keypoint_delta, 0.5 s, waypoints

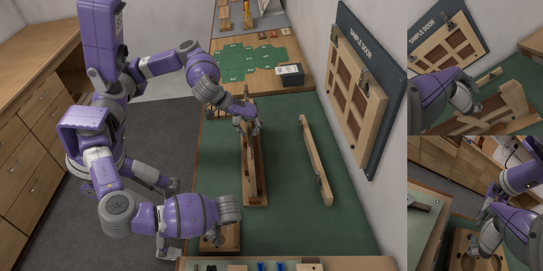R -163 859 444, -1 100 0, -91 0 42, 13, tips 17 27 106, 17 67 108, 6 43 74, -10 40 66. L 34 644 695, 5 100 0, -100 5 1, 22, tips 15 -28 124, 24 -65 125, 7 -65 125, -10 -40 66. Base. Camera 908, -13 67 73, 98 19 0

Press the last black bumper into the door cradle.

R500523501506500498498501501t500500500i500500499m500500500r500500500 L500500500504500500495500500t500501500i500501500m500500500r500500500
